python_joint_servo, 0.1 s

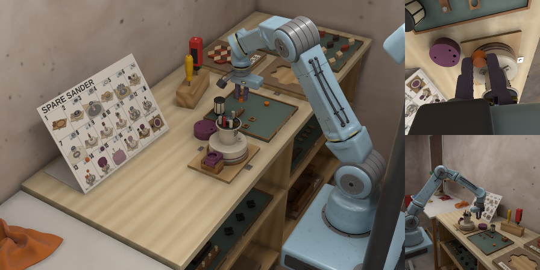R joints 3 31 -26 96 -2 66 37, 546 -186 978, 1 0 -100, -100 0 -1, 18. Torso joints 476. Base. Camera -183 1172 1948, 44 -67 -60, -84 -54 -1
arm.servo_j([0.050, 0.547, -0.459, 1.668, -0.034, 1.158, 0.646])
arm.gripper.move(0.018)
torso.move(0.476)
base.move(0.000, 0.000, 0.000)

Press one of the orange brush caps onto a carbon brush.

arm.servo_j([-0.052, 0.496, -0.467, 1.698, -0.063, 1.182, 0.737])
arm.gripper.move(0.000)
